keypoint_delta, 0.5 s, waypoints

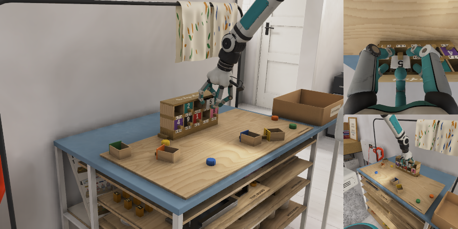R 165 352 1331, -25 94 25, -95 -28 13, 49, tips 0 -35 146, 33 -11 146, 24 34 147, 12 -17 93, -39 -12 147. Base. Camera 487, 0 30 96, 100 -1 0

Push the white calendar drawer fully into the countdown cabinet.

R513502489509501483519510497t500500499i501500500m500500500r500500500l500500500 B500500500
